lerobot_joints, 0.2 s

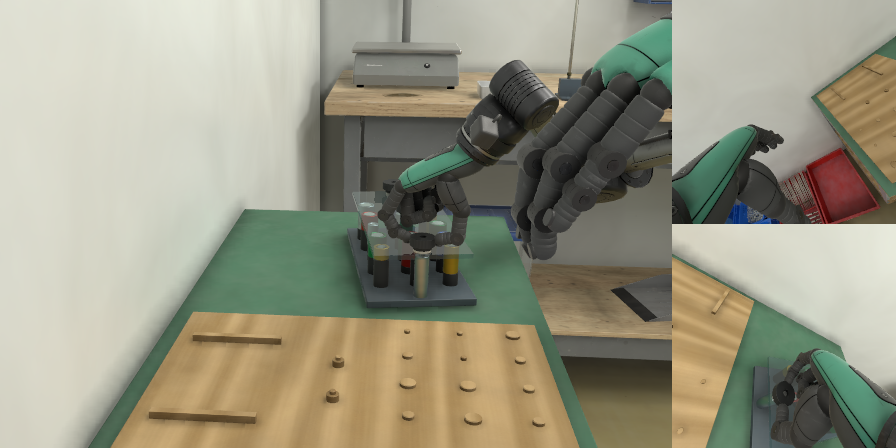R joints 59 51 -37 128 37 -108 68, 504 -220 898, 1 -1 -100, 92 -39 1, 16, tips 14 26 106, 18 68 108, 6 45 62, -10 43 56, -22 42 51. L joints 108 79 -52 122 88 -99 41, 441 295 1094, 0 1 -100, -100 1 0, 96, tips 15 12 123, 21 -106 124, 4 -106 125, -13 -107 122, -28 -104 102. Torso joints 161. Base. Camera 603 702 1227, 1 -95 -31, -100 -1 1
{"right_j1.pos": 58.6, "right_j2.pos": 50.7, "right_j3.pos": -37.1, "right_j4.pos": 128.2, "right_j5.pos": 36.9, "right_j6.pos": -108.5, "right_j7.pos": 68.4, "right_grip.pos": 17, "right_thumb_x.pos": 14.4, "right_thumb_y.pos": 25.8, "right_thumb_z.pos": 106.4, "right_index_x.pos": 18.0, "right_index_y.pos": 68.3, "right_index_z.pos": 108.3, "right_middle_x.pos": 6.1, "right_middle_y.pos": 45.4, "right_middle_z.pos": 62.3, "right_ring_x.pos": -9.8, "right_ring_y.pos": 42.7, "right_ring_z.pos": 56.0, "right_little_x.pos": -21.8, "right_little_y.pos": 41.5, "right_little_z.pos": 50.7, "left_j1.pos": 108.0, "left_j2.pos": 78.6, "left_j3.pos": -52.0, "left_j4.pos": 122.5, "left_j5.pos": 88.2, "left_j6.pos": -98.5, "left_j7.pos": 41.1, "left_grip.pos": 100, "left_thumb_x.pos": 15.1, "left_thumb_y.pos": 12.0, "left_thumb_z.pos": 123.1, "left_index_x.pos": 21.1, "left_index_y.pos": -105.7, "left_index_z.pos": 124.2, "left_middle_x.pos": 4.0, "left_middle_y.pos": -106.2, "left_middle_z.pos": 125.3, "left_ring_x.pos": -12.5, "left_ring_y.pos": -106.9, "left_ring_z.pos": 121.5, "left_little_x.pos": -28.1, "left_little_y.pos": -104.4, "left_little_z.pos": 102.2, "t1.pos": 161.5, "forward.pos": 0.0, "left.pos": 0.0, "turn_left.pos": 0.0}

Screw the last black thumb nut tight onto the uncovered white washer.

{"right_j1.pos": 59.4, "right_j2.pos": 50.1, "right_j3.pos": -37.2, "right_j4.pos": 127.9, "right_j5.pos": 36.6, "right_j6.pos": -109.9, "right_j7.pos": 69.1, "right_grip.pos": 19, "right_thumb_x.pos": 13.4, "right_thumb_y.pos": 23.8, "right_thumb_z.pos": 106.4, "right_index_x.pos": 18.0, "right_index_y.pos": 70.3, "right_index_z.pos": 108.3, "right_middle_x.pos": 6.1, "right_middle_y.pos": 45.4, "right_middle_z.pos": 62.2, "right_ring_x.pos": -10.0, "right_ring_y.pos": 42.1, "right_ring_z.pos": 55.8, "right_little_x.pos": -21.4, "right_little_y.pos": 41.5, "right_little_z.pos": 50.6, "left_j1.pos": 108.0, "left_j2.pos": 78.7, "left_j3.pos": -52.0, "left_j4.pos": 122.5, "left_j5.pos": 88.2, "left_j6.pos": -98.5, "left_j7.pos": 41.1, "left_grip.pos": 100, "left_thumb_x.pos": 15.1, "left_thumb_y.pos": 12.0, "left_thumb_z.pos": 123.1, "left_index_x.pos": 21.1, "left_index_y.pos": -105.7, "left_index_z.pos": 124.2, "left_middle_x.pos": 4.0, "left_middle_y.pos": -106.2, "left_middle_z.pos": 125.3, "left_ring_x.pos": -12.5, "left_ring_y.pos": -106.9, "left_ring_z.pos": 121.5, "left_little_x.pos": -28.1, "left_little_y.pos": -104.4, "left_little_z.pos": 102.2, "t1.pos": 161.5, "forward.pos": 0.0, "left.pos": 0.0, "turn_left.pos": 0.0}
